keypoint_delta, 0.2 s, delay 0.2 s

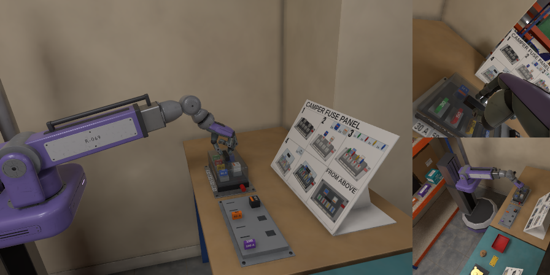R 33 413 911, 1 100 1, 99 -1 15, 19, tips 15 31 122, 24 65 123, 7 65 123, -7 29 65, -17 31 57. Base. Camera 530, -3 36 93, 100 9 0

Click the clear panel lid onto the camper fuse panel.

R486445499489503496540495504t500486501i500513500m499512499r499503509l499501510 B500500500
